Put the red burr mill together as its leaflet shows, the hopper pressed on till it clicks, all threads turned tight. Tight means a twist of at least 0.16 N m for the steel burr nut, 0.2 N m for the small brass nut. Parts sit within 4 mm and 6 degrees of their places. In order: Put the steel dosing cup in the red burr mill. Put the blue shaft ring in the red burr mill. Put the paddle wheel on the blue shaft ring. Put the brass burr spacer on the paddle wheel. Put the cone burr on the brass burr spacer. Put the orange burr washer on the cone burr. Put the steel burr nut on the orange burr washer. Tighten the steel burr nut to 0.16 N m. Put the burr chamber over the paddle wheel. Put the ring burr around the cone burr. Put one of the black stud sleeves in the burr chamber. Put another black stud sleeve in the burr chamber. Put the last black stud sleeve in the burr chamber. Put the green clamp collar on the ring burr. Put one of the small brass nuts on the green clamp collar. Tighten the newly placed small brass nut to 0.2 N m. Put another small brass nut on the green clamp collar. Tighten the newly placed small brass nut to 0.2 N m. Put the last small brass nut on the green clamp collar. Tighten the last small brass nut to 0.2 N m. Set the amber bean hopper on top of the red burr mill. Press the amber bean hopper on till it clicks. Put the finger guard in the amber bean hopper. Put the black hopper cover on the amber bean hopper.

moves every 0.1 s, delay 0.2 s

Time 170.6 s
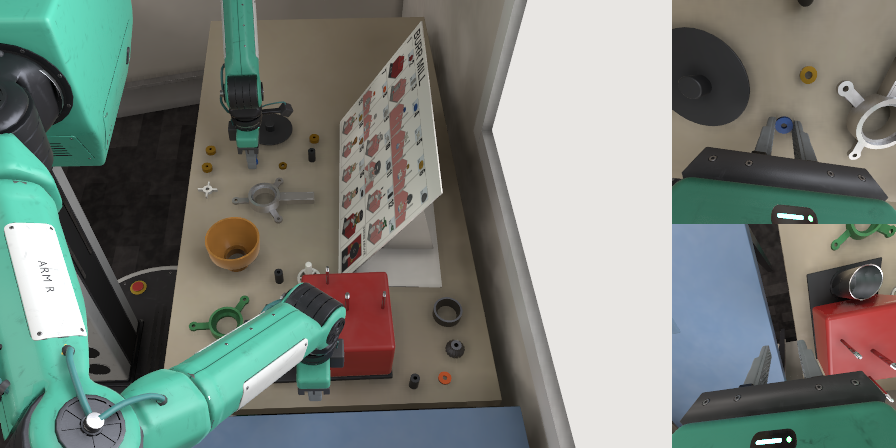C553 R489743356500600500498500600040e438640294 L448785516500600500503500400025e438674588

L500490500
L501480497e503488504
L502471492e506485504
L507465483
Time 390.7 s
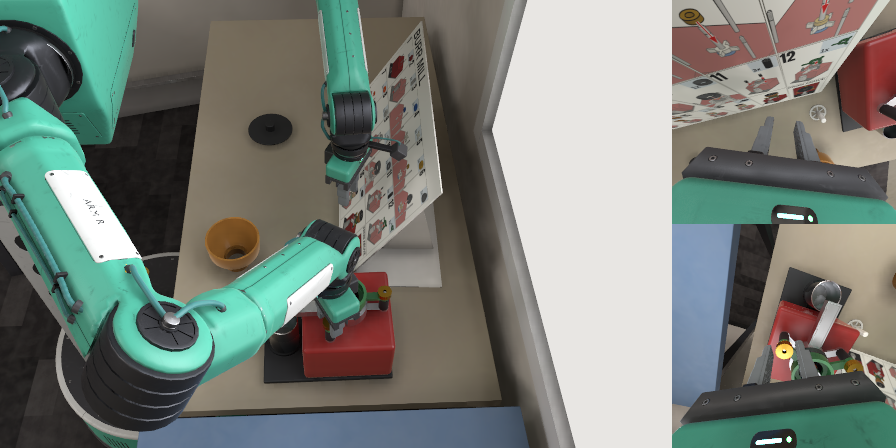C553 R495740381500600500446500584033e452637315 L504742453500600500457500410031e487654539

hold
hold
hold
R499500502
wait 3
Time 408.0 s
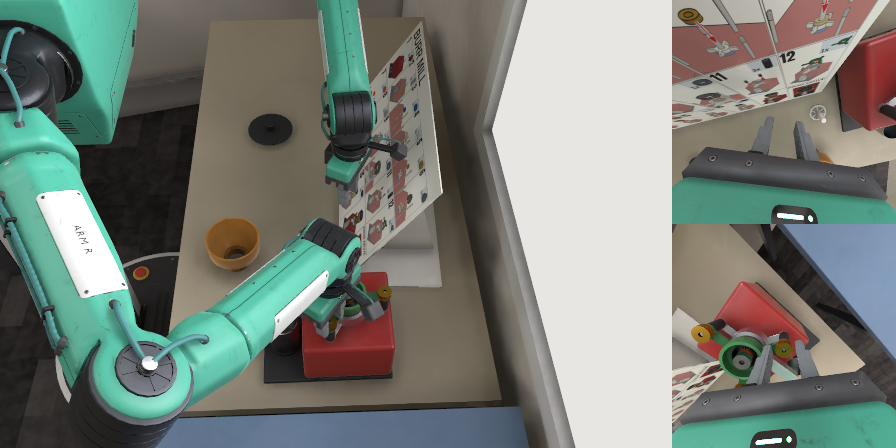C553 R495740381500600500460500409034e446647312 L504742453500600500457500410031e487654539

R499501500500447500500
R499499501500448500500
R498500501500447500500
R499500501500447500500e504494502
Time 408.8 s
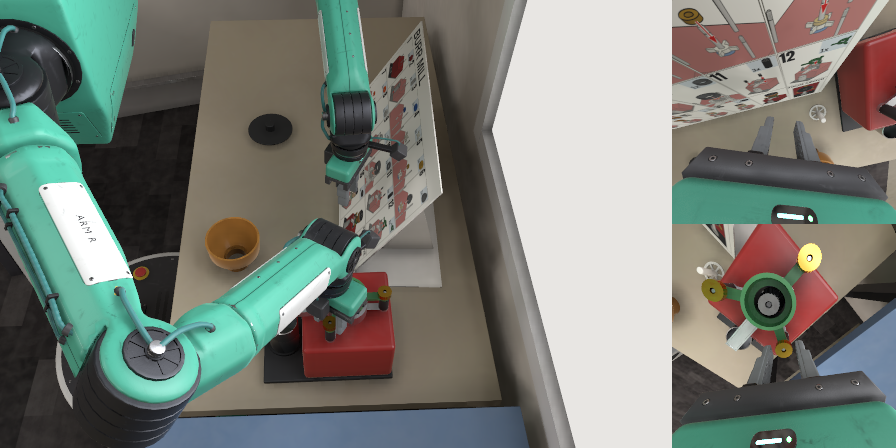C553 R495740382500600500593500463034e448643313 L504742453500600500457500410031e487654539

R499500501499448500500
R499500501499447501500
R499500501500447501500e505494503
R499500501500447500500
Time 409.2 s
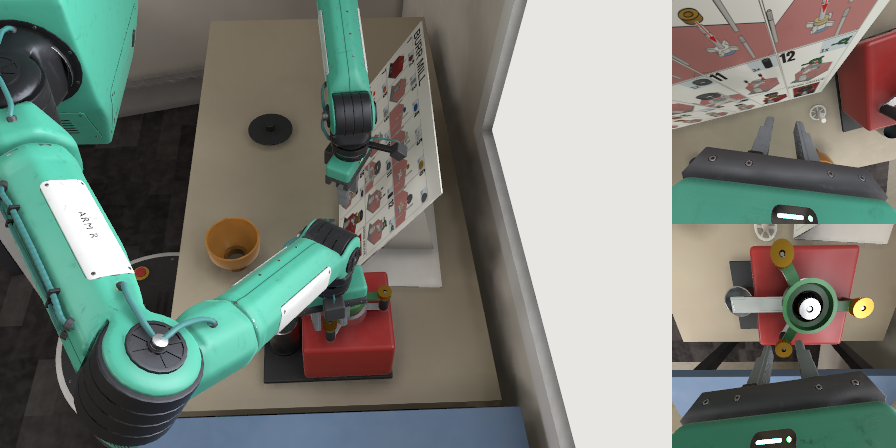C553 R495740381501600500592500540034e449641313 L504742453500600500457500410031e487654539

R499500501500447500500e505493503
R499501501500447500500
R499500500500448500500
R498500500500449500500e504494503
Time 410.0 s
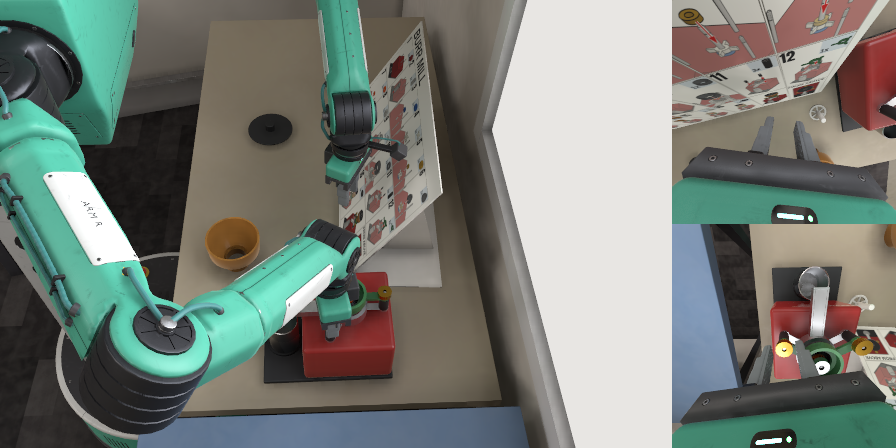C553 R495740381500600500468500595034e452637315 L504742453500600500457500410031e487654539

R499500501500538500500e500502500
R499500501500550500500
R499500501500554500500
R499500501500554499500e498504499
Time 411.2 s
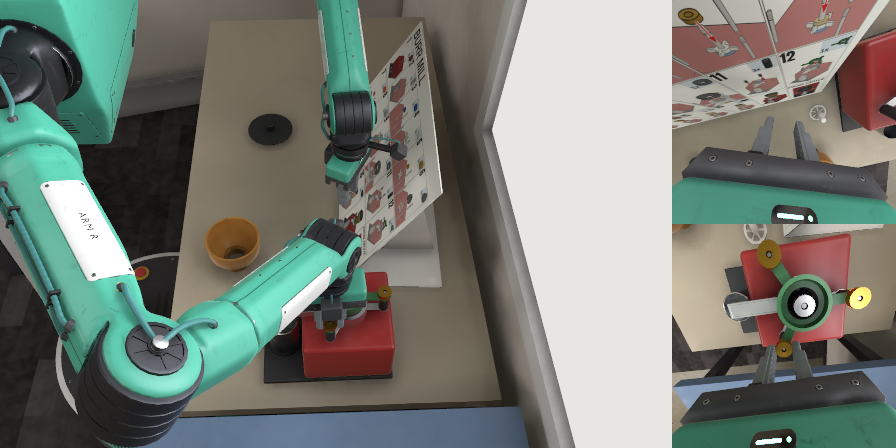C553 R495740381500600500599500489024e449643313 L504742453500600500457500410031e487654539

R499500501500554499500
R499500501500554499500
R499500501500555499500e499503500
R499500501499555499500
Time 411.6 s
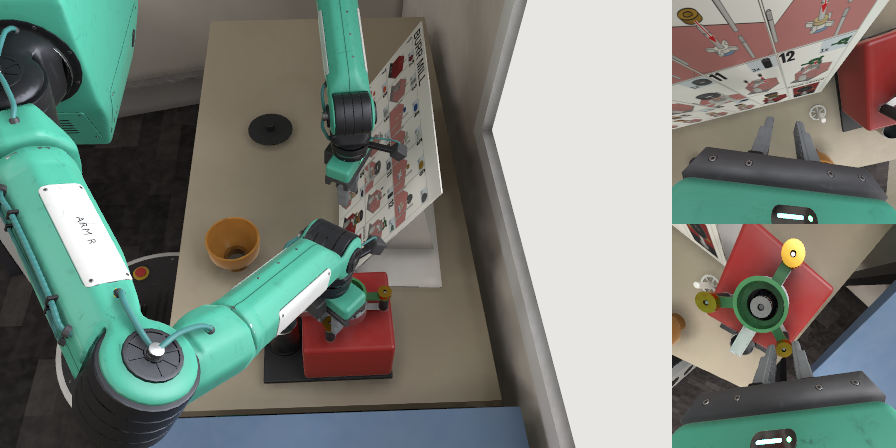C553 R495740381500600500559500419024e447645312 L504742453500600500457500410031e487654539

R499500501499555500500
R499500501500554500500
R499500501500543500500e500501500
R499500501500531499500
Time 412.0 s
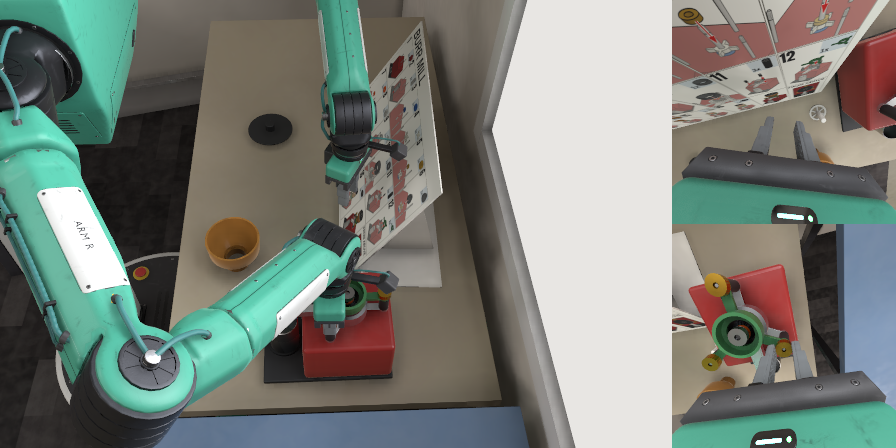C553 R495740381500600500480500402023e446648312 L504742453500600500457500410031e487654539

R499500501500517499500
hold
hold
hold
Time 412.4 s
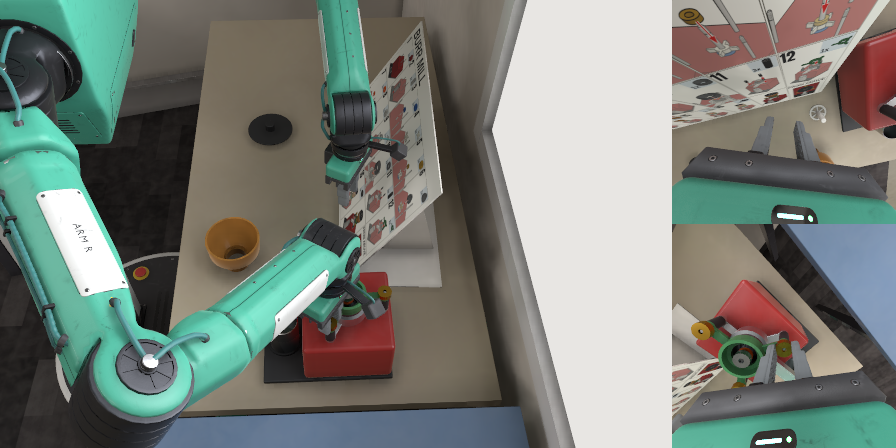C553 R495740382500600500444500417022e446648312 L504742453500600500457500410031e487654539

hold
R499501500
hold
R499501500500500500500
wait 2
R499501500500509500500
R499501500500518500500
R499501500500522500500
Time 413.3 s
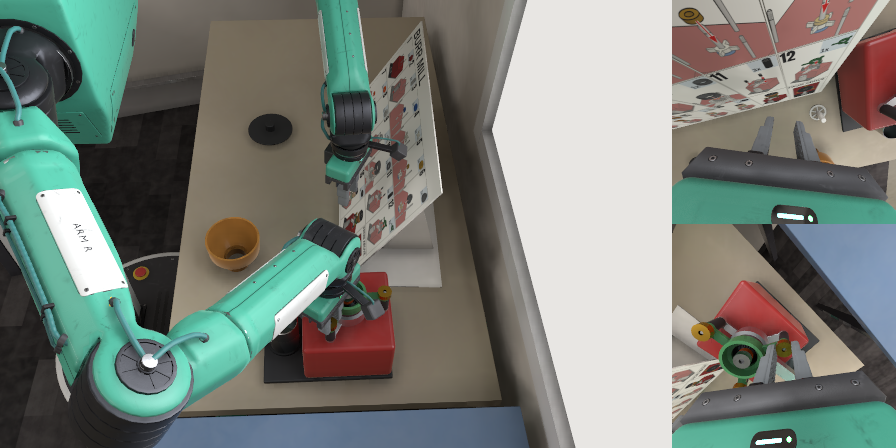C553 R495740382500600500443500418022e446648312 L504742453500600500457500410031e487654539

R499501500500523500500
R499501500500523500500
R499501500500521500500
R499501500500514500500
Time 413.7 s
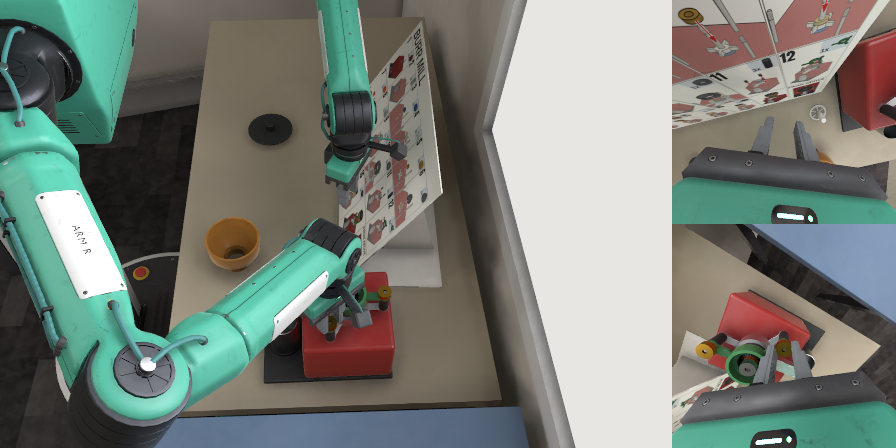C553 R495740382500600500420500440022e445649311 L504742453500600500457500410031e487654539

hold
hold
R499501500499509500500e503497501
R499501500499517500500
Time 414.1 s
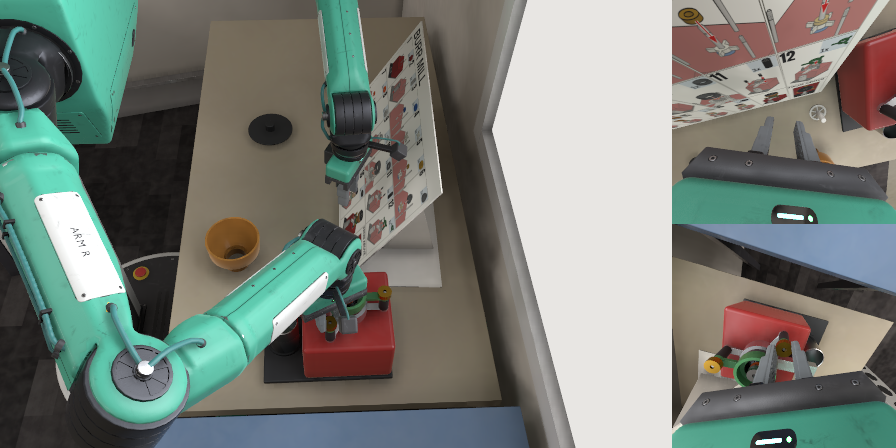C553 R495740382500600501411500454022e445650311 L504742453500600500457500410031e487654539

R499501500499513500500
hold
hold
R499501500500501499513
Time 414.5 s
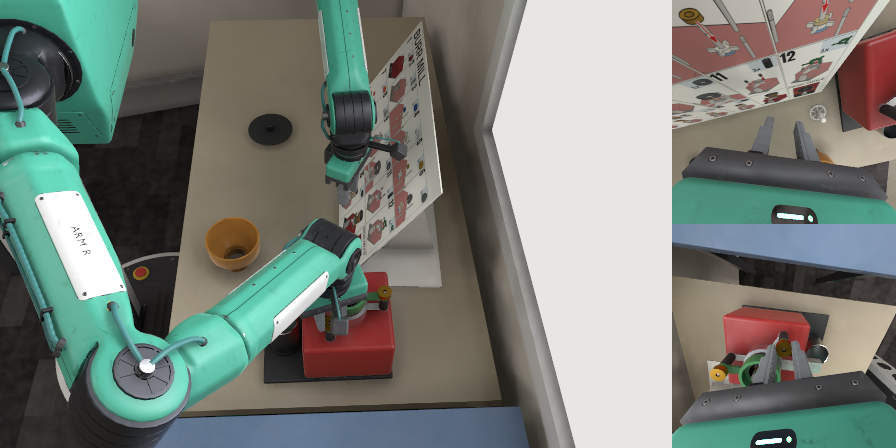C553 R495740381500600500405500468023e445649312 L504742453500600500457500410031e487654539

hold
R499501501
hold
R499498502 L497501502
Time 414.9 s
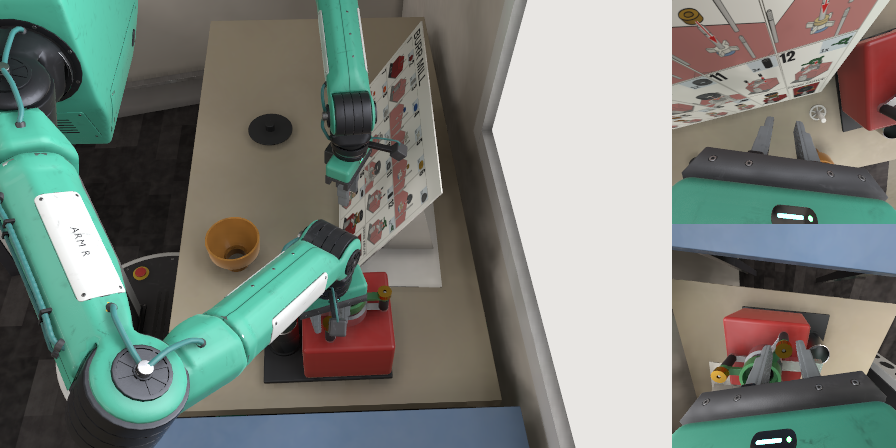C553 R495740381500600500405500469036e445650311 L504742453500600500457500410031e487654539

R499491501 L485504502499500500500
R498484498500498500500 L470507502
R493485486500491500500 L459510502499500501500
R487492471500484500500 L454511502498500501500
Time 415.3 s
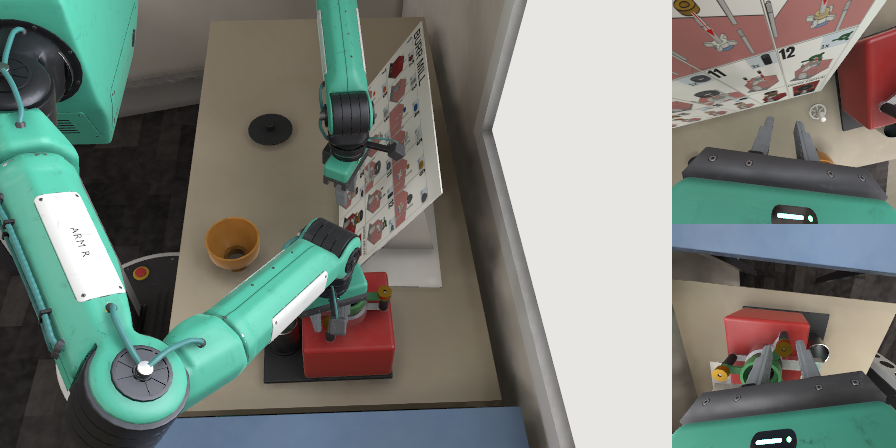C553 R495738381500600500405500468036e443648310 L500743454500600499457499410031e487655540

R483503459500478500500 L452512502498500501500
R481512456500476501495 L452513502498500501500
R484518461499478501500 L452513502498500501500
R488519472499482500500 L452513503
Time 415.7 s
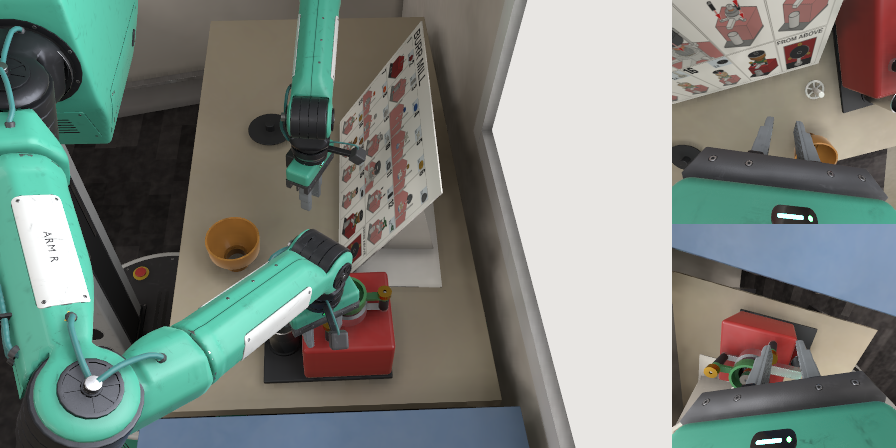C553 R490736367500600500417501445036e429645303 L480748454499600497457496410031e485661542

R493513486500490500500 L453513503499500501500
L454513502498500502500
L461512502
L470510502499500501500
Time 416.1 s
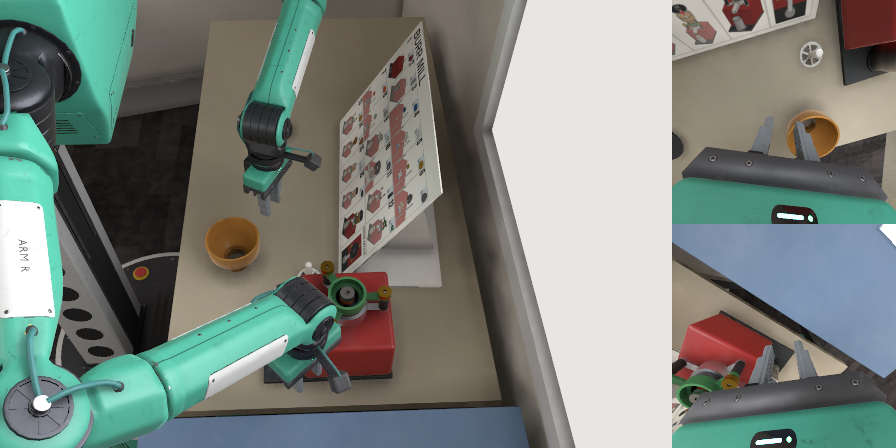C553 R486742357500600500430500428031e424644302 L460754454497600494457494410031e483668542

L482506501
hold
L499501501
hold
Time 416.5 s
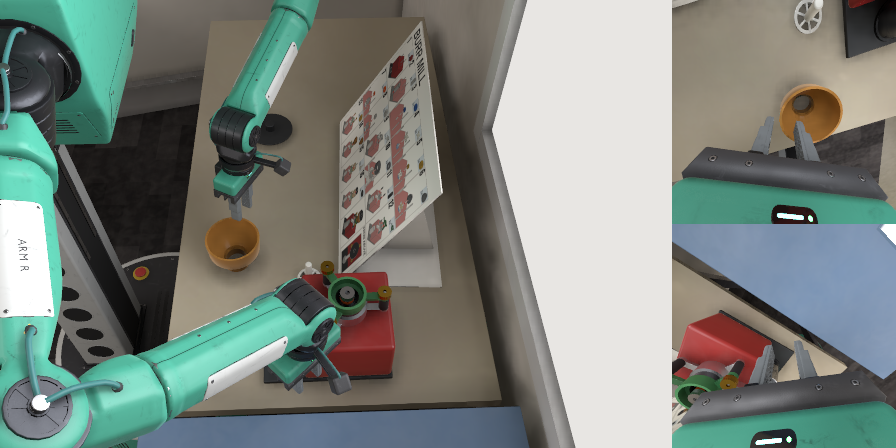C553 R486742357500600500430500429031e424644302 L449757454496600493457492410031e481673540

hold
hold
R499500500 L499501502
hold
L500501502
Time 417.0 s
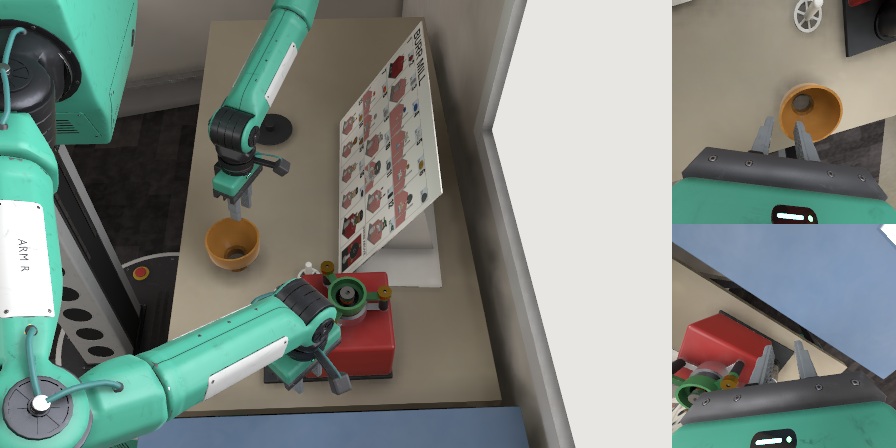C553 R486742357500600500430500429031e424644302 L450757455496600493457492410031e481673541

hold
hold
hold
L501510500
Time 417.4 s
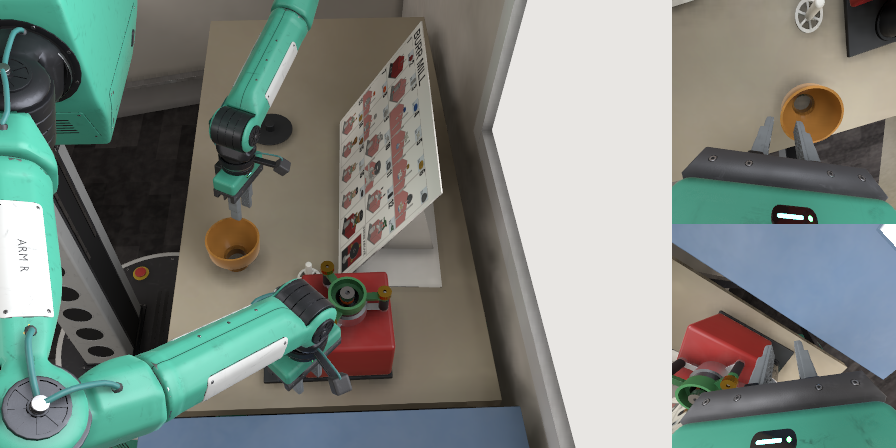C553 R486742357500600500430500429031e424644302 L450757455496600493457492410031e481672541

L503519499
L502523500
L501522501499500499500
L499517501
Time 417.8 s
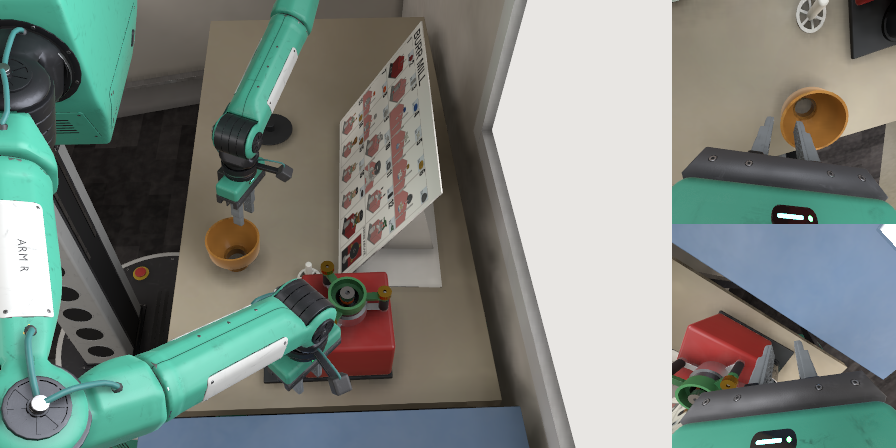C553 R486742357500600500430500429031e424644302 L451764455496600493457492410031e480676540

L499512501
L499507500
hold
hold
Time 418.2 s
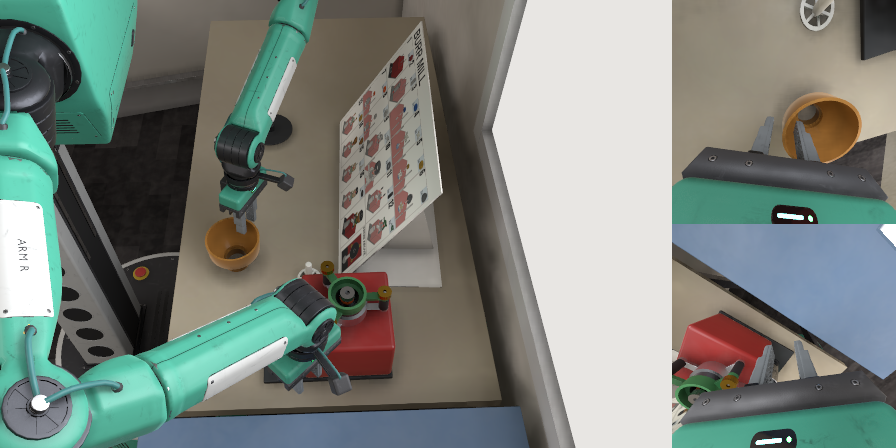C553 R486742357500600500430500429031e424644302 L451769455497600492457492410031e479679540

L499500501
L499500501500500500470
hold
hold
hold
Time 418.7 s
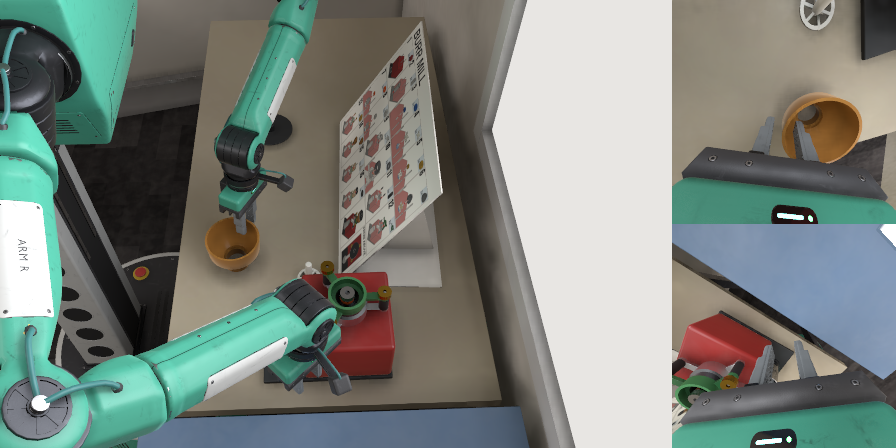C553 R486742357500600500430500429031e424644302 L451769455497600493457492410007e479679540

L499498501
L499486501
L500473501
L503463499
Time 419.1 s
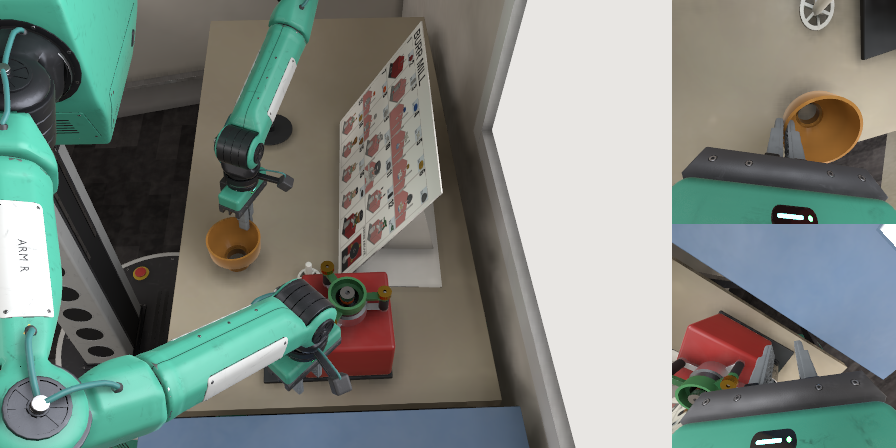C553 R486742357500600500430500429031e424644302 L451766455497600493457492410004e479677540

L506457495
L512457490
L517457486
L522460481
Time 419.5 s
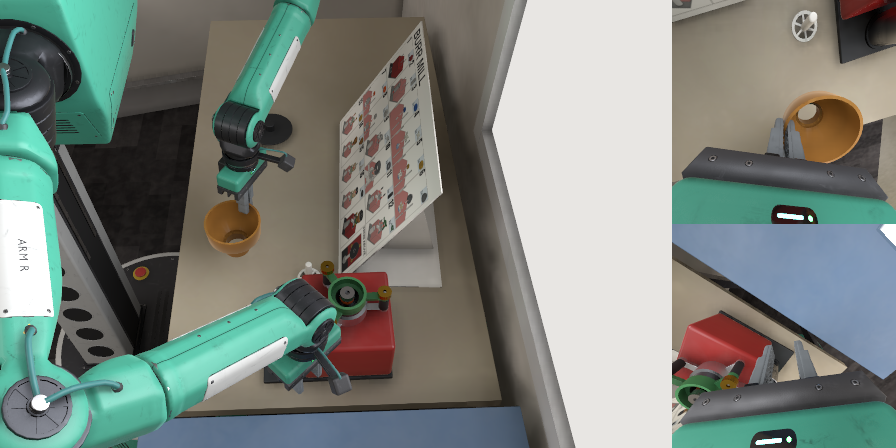C553 R486742357500600500430500429031e424644302 L454749452497600493457492410004e484667540

L526464478
L530468476
L531472475
L533474473
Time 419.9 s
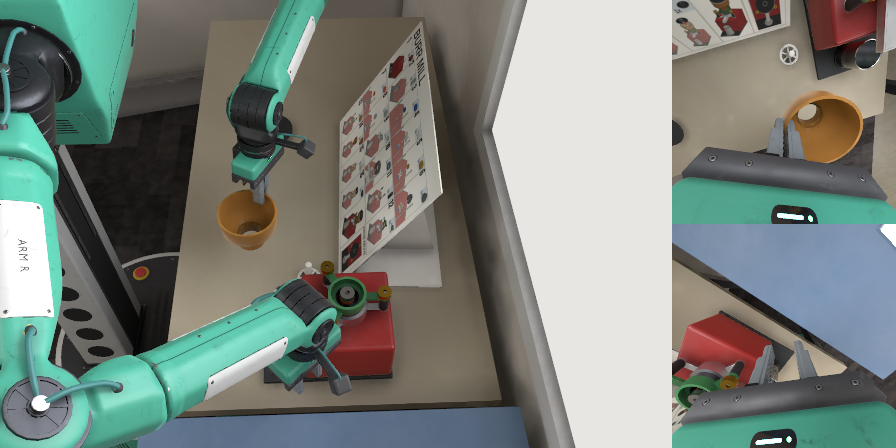C553 R486742357500600500430500429031e424644302 L465732443496600493457492410004e487656535

L534477472
L535481471
L535484470
L536487470
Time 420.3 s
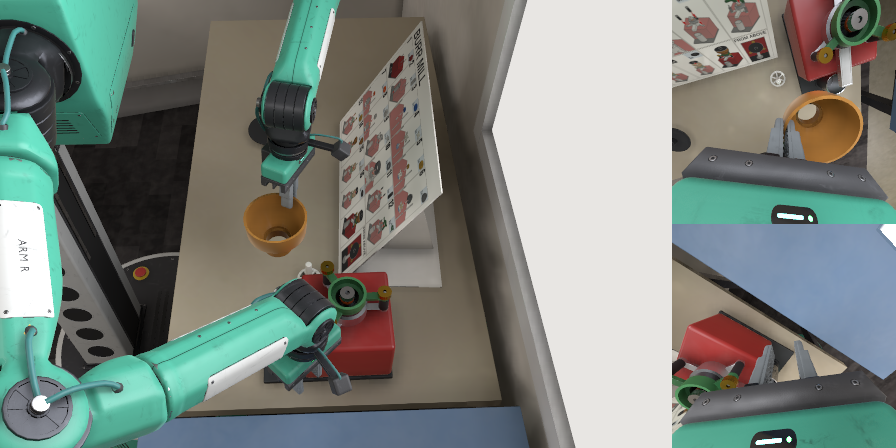C553 R486742357500600500430500429031e424644302 L481722430496600493457492410004e489650525

L538488469
L538492469
L537494470
L531497474
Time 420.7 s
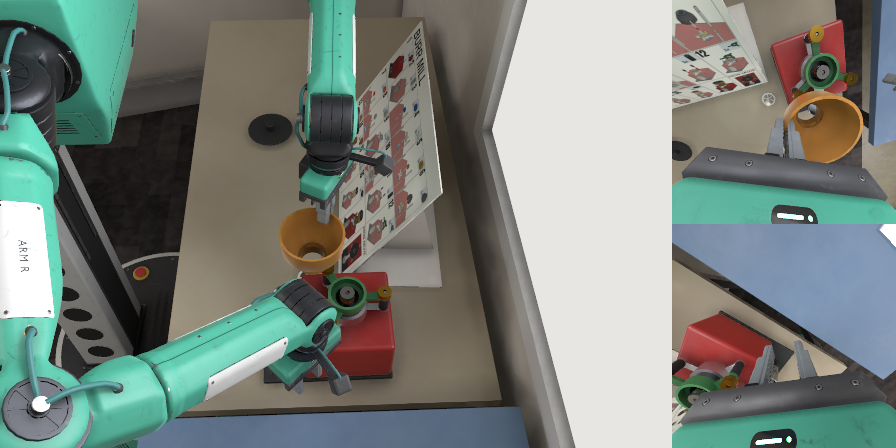C553 R486742357500600500430500429031e424644302 L497717417496600493457492410004e489648512

L524499480
L513501490
hold
R499500502
